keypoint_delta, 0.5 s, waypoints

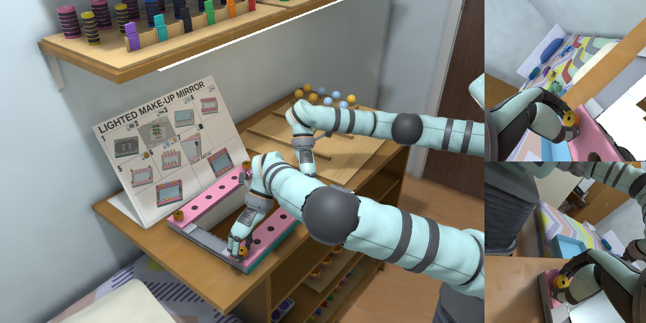R 148 704 894, 0 100 -1, -3 -1 -100, 25, tips 13 21 105, 17 58 105, 3 58 105. L -32 704 674, 0 100 0, 60 0 80, 24, tips 13 -21 105, 18 -59 105, 3 -57 106. Base. Camera 754, -3 56 83, 100 5 0

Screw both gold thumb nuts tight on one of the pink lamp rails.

R499500500503500481499500518t500513497i500493499m500495498 L499500500492501484510501517t502485496i499510498m500506498 B500500500
